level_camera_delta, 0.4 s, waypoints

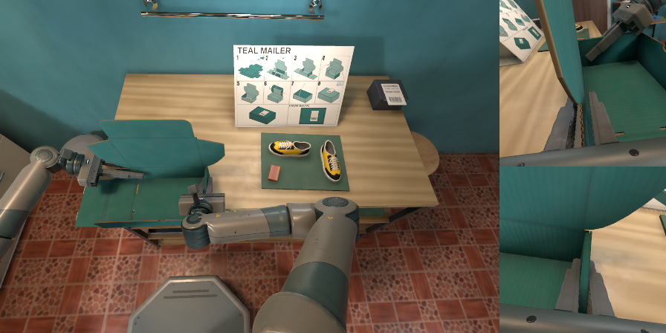R -112 792 343, -3 62 79, 100 0 4, 9. L -338 774 367, 94 34 3, 4 -1 -100, 19. Base. Camera 830, 4 89 45, 100 -4 0

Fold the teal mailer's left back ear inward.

R500500500500500500491 L477500494499501500515 B500501500
